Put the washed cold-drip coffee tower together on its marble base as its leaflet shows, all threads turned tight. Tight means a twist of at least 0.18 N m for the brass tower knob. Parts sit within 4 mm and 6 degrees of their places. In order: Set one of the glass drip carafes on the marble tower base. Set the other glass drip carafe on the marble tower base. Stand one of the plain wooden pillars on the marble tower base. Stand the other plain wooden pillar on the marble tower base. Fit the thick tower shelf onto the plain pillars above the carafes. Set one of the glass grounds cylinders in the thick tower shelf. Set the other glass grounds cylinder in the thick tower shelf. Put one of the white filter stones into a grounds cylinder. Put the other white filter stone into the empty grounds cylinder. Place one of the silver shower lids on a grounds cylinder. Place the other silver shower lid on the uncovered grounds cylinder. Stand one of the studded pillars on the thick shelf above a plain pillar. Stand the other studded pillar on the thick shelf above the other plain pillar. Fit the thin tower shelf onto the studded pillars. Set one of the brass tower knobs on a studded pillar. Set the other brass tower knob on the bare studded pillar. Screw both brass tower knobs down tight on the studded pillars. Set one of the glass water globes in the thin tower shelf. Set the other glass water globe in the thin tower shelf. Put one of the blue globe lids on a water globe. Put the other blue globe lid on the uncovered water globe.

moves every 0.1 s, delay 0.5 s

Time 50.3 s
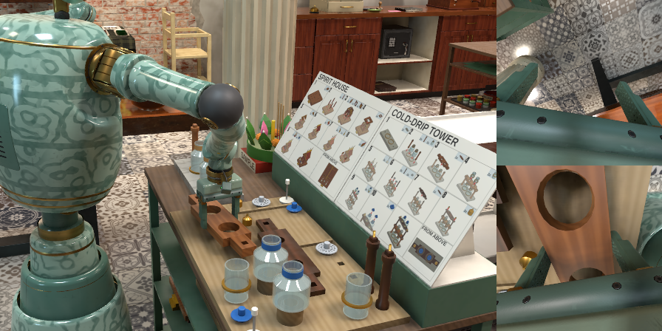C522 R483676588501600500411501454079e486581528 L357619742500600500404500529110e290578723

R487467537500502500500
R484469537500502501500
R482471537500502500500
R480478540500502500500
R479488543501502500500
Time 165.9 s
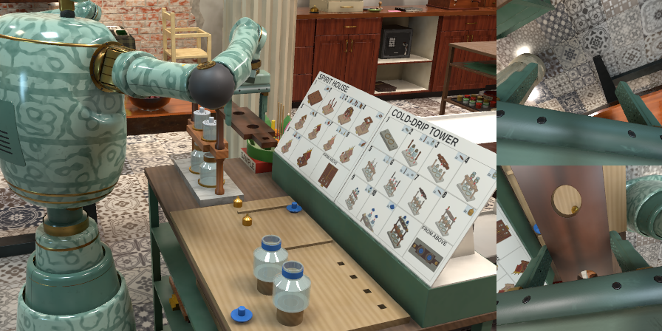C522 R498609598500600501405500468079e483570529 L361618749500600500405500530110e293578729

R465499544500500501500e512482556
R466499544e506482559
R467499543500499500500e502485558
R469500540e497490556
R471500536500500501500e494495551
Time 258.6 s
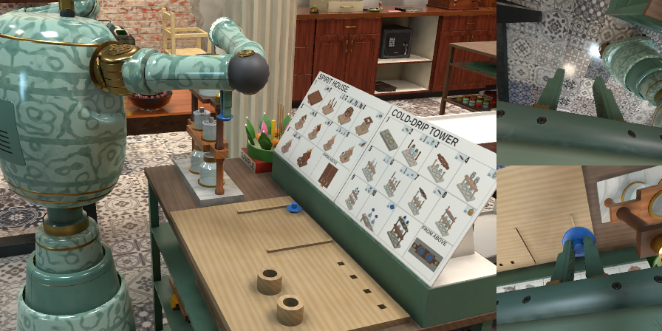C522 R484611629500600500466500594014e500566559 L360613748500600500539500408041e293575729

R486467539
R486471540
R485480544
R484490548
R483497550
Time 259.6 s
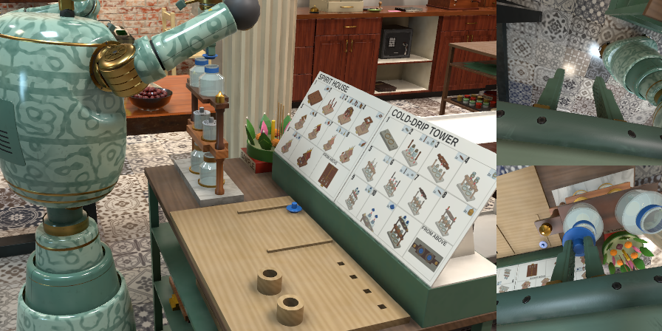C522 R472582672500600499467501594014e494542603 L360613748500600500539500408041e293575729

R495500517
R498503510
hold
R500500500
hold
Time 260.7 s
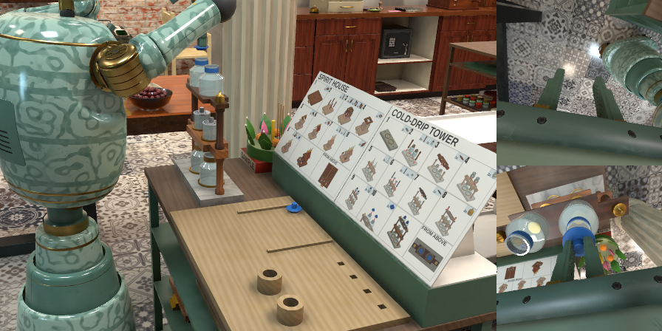C522 R464581698500600500467500594014e479541629 L360613748500600500539500408041e293575729

R500506500e503508501
R500505500
R499505500
R499503499
hold
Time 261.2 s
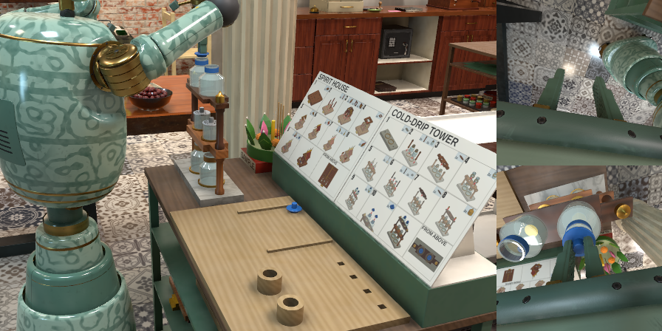C522 R465587698500600500467500594014e481544629 L360613748500600500539500408041e293575729

hold
hold
R500501500500500501513
hold
hold
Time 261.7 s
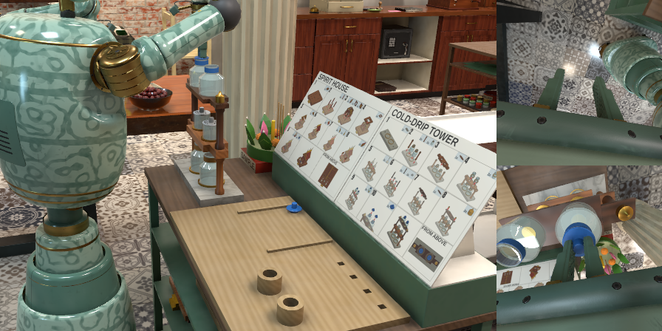C522 R464590698500600500467500594014e482547629 L360613748500600500539500408041e293575729

R500501499
R500496499
R500486499
R506479494500500499500
R515478485
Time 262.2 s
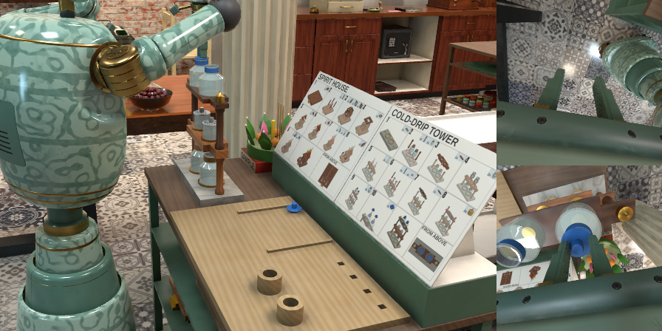C522 R464590698499600500467500594027e482547629 L360613748500600500539500408041e293575729

R525486474501500498500
R534499466501500498500
R538509464501500498504
R538515464501500498500e528516461
R536520465500500498500e526522462
R535526466500500497500
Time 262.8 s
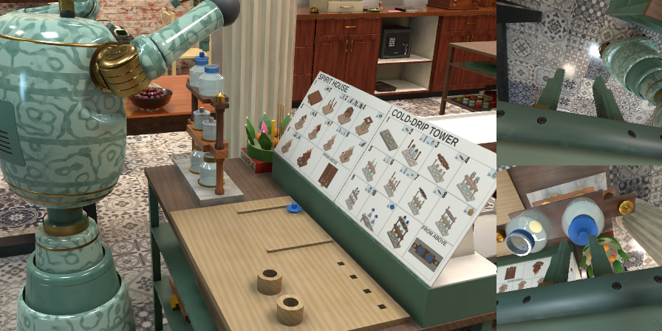C522 R469582694501600500466500594027e485542622 L360613748500600500539500408041e293575729

R533532468
R530536471500500498500
R527538474501500498500
R525539475501500498500
R526541474
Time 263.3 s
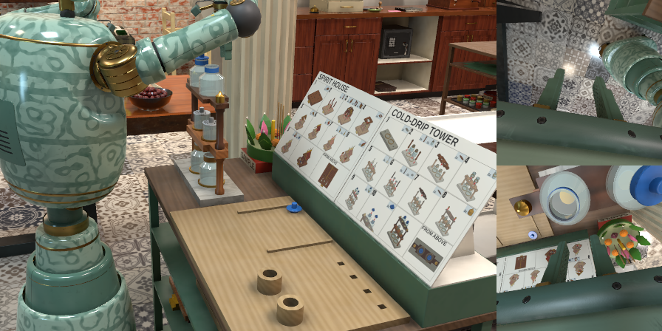C522 R488589674505600502466499594031e498551601 L360613748500600500539500408041e293575729

R526541474500500498500
R525540476501499498500
R525540476501500498500
R525541476501500498500
R524543477
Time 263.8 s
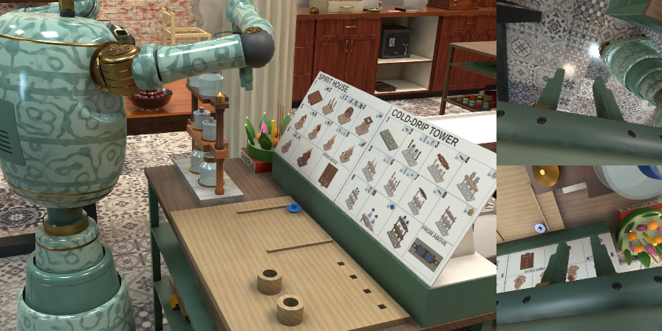C522 R501607659508600503466500594031e504563587 L360613748500600500539500408041e293575729

R523545479501500499500
R521544480501500498500
R520544480501500498500
R521545480501500498500
R521544481
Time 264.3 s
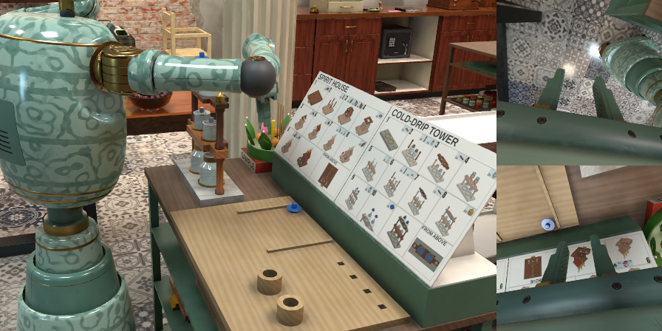C522 R516633644512599504466500594031e503579568 L360613748500600500539500408041e293575729

R519540482501500499500
R515535485
R511530489501501499500
R507523493
R504516496500500499500
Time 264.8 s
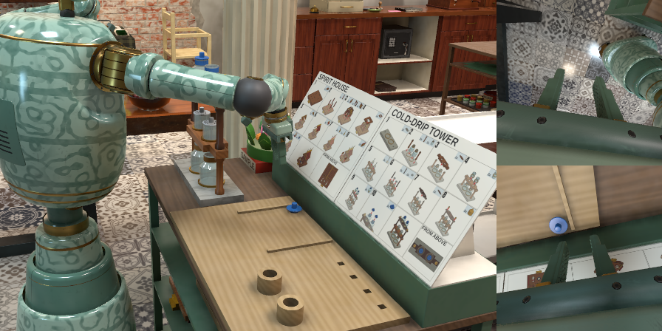C522 R526655633514599505465500594031e501586562 L360613748500600500539500408041e293575729

R503510498
R501504499
hold
hold
hold
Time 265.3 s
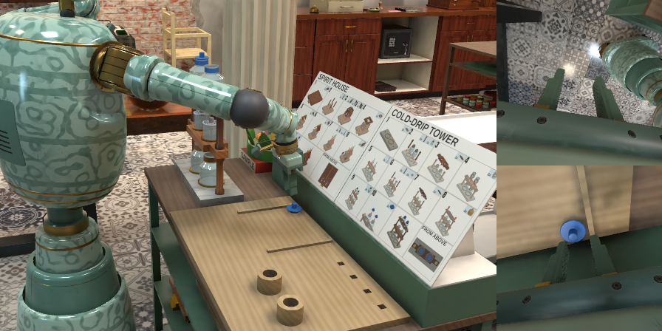C522 R534674625515599506466500594031e500591561 L360613748500600500539500408041e293575729

hold
R499499500
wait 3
R505501499
R509503498
R507507498
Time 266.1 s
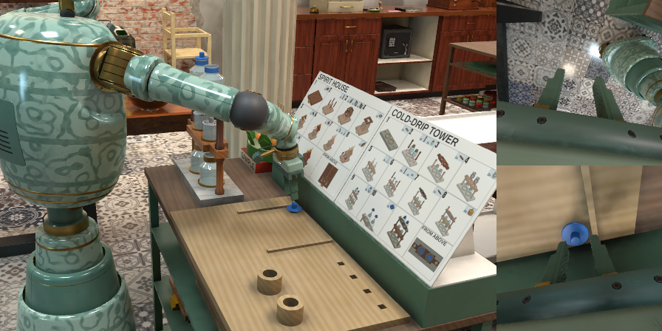C522 R534676624516599506466500594031e500592561 L360613748500600500539500408041e293575729

R504510499
R502512500
R501513500
R500511500
R499507500
R499504499
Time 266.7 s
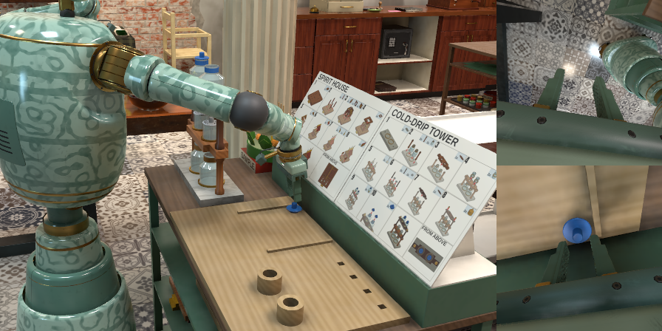C522 R537679624516599506466500594031e500594563 L360613748500600500539500408041e293575729

hold
hold
R500500500501500500475
hold
R500500500500500500500
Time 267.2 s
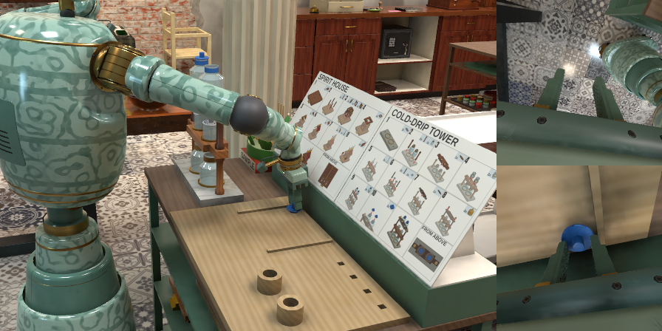C522 R537684624516599505466500594031e500596564 L360613748500600500539500408041e293575729

hold
R500498500
R499490500
R498480501
R493471504
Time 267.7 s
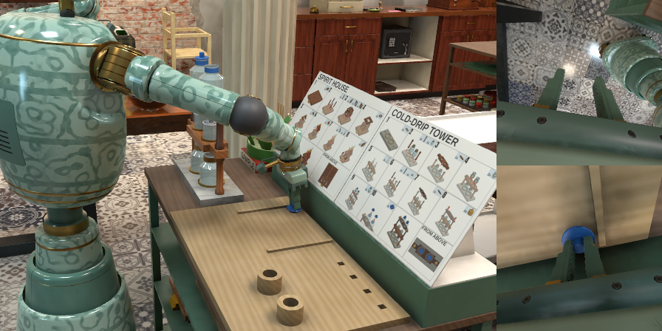C522 R537684624516598506466500594014e500596564 L360613748500600500539500408041e293575729

R488464508
R482459511
R479456513
R477454514e503483501
R476453515
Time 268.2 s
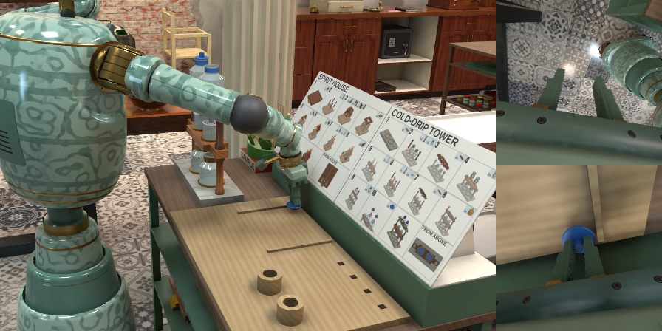C522 R537679624516598506466500594014e500593562 L360613748500600500539500408041e293575729

R477454515
R477455515499500500500
R476453516
R476454516
R475455517
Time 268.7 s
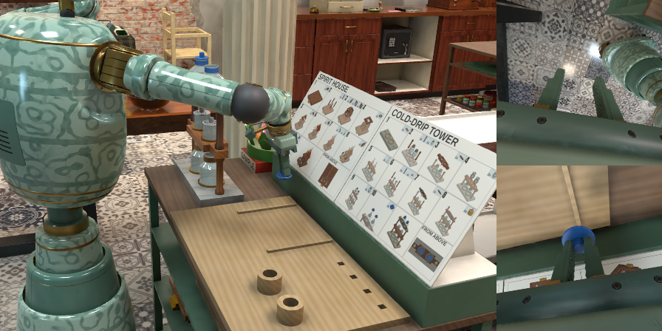C522 R528658631517598506466500594014e500587560 L360613748500600500539500408041e293575729

R474457517
R474456517
R474456517
R473456517
R473456518
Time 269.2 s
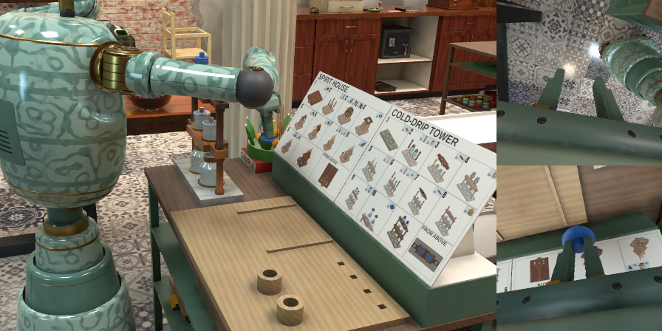C522 R514631641517598506466500594014e503577567 L360613748500600500539500408041e293575729

R474457517
R474457517500501500500
R474458517
R473459518
R471467519
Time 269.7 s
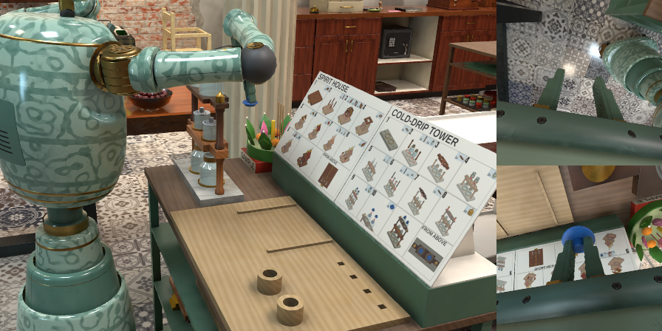C522 R502609650516598506466500594014e504567577 L360613748500600500539500408041e293575729

R470478519500500500500
R472487519
R476495516500500500500
R483502511
R489505507e498504512
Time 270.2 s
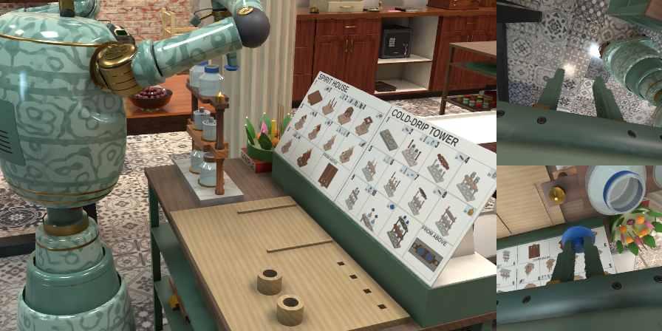C522 R486584662516598506467500594014e498545593 L360613748500600500539500408041e293575729

R495504503
hold
hold
R499500499
R500501499
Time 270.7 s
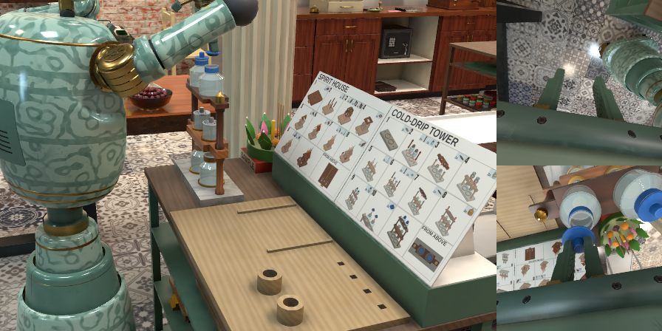C522 R475579671517598505467500594014e493539603 L360613748500600500539500408041e293575729

R501507500
R502512500
R502513499
R501511499
R500508499
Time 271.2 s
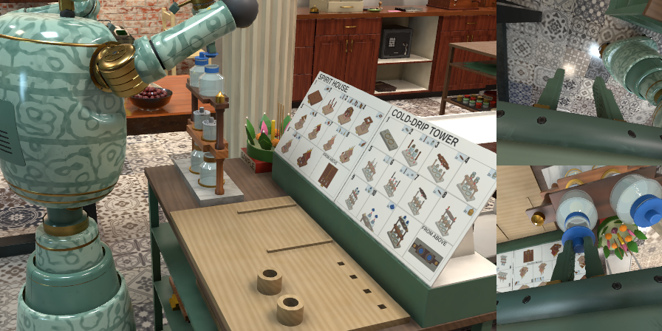C522 R473581672516598506467500594014e493541604 L360613748500600500539500408041e293575729

R500506500
R500506500
R499505499
R500502499
hold
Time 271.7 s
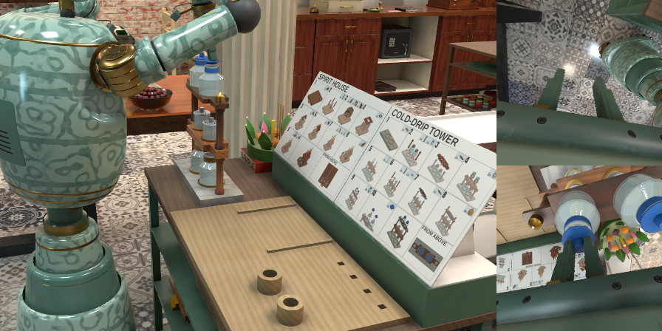C522 R474586672516598506467500594014e495544604 L360613748500600500539500408041e293575729

R500501500
hold
R500501499500500500513
hold
hold
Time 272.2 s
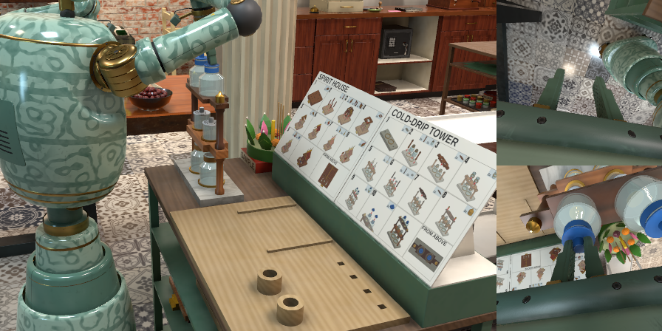C522 R474589672516598506467500594014e495546604 L360613748500600500539500408041e293575729

hold
R500499499
R500491499
R500481497
R502478486499500501500
R505482472499500502500
R508493458499500503500
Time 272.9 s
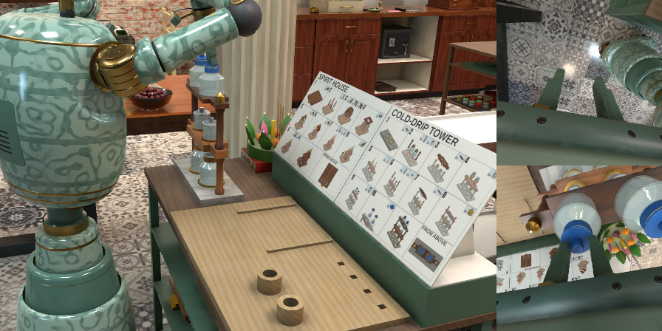C522 R474589672516598506467500594027e496546604 L360613748500600500539500408041e293575729

R509505449498500504500e512510455
R509512447498500504500e512518453
R509515448498500504500
R510516447497500504500
R509515448497500504500
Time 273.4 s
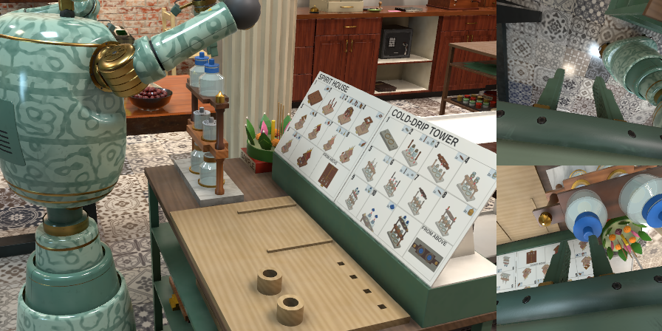C522 R475581666515599505467500594027e495541598 L360613748500600500539500408041e293575729

R508514452497500504500
R508513457498501504500e490514454
R507511463498501503500e486507459
R505508470498500502500e487505467
R504506478e489503476
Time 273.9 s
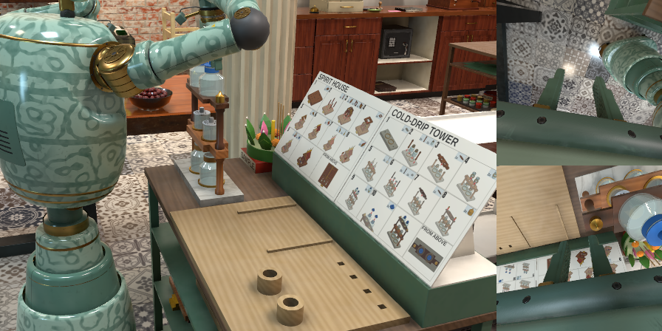C522 R479587638508600503466499594027e499550570 L360613748500600500539500408041e293575729

R502504485499500501500e491500484
R501502492
R500500497
hold
hold
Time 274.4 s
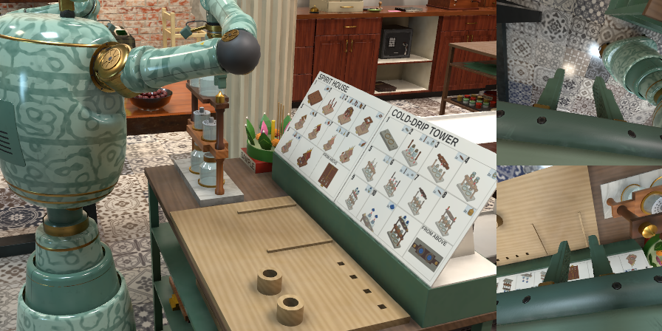C522 R482593616501600501467499594027e493557547 L360613748500600500539500408041e293575729

hold
hold
hold
hold
hold
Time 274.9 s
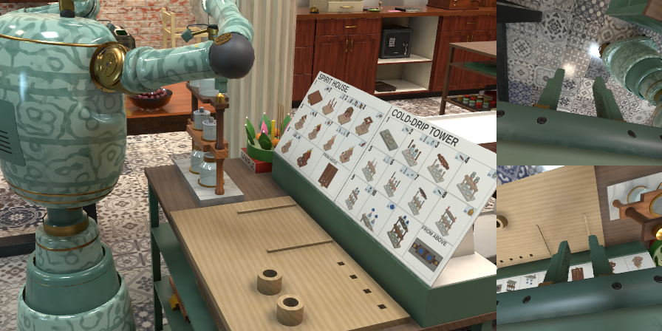C522 R482594612500600501466500594027e491558542 L360613748500600500539500408041e293575729

hold
hold
hold
hold
hold
